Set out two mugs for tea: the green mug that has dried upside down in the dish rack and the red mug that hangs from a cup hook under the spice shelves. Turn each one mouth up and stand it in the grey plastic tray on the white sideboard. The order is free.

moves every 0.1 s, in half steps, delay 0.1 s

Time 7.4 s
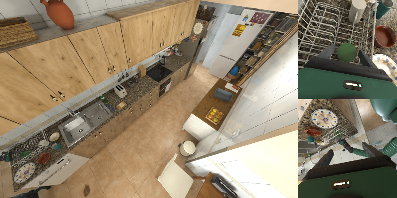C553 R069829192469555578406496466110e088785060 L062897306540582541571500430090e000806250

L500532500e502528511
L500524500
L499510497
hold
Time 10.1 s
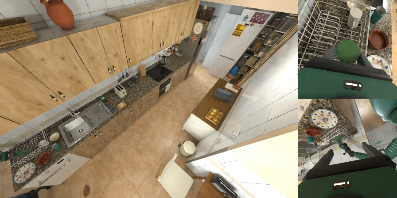C553 R069829192469555578406496466110e088786060 L062886307540582541571500430070e000800247

L501436498
L500452500
L501470498
hold
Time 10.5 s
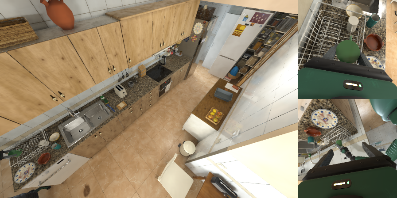C553 R069829192469555578406496466110e088786060 L062871307540582541571500430070e000796244

L499492497
L499494497
hold
B501498500
B502492500
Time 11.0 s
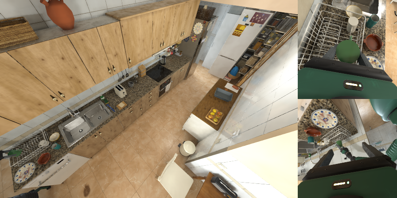C553 R069829192469555578406496466110e088785060 L062871307540582541571500430070e000796244

B504483501
B507474502
B509465502
B511458502
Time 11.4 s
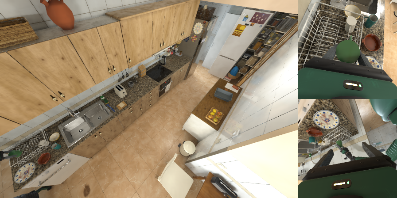C553 R073829189469555578406496466110e094786056 L066871304541582540572499430070e000795240

B513452502
L502494494502500501500 B514446502
B515442503
B517439503
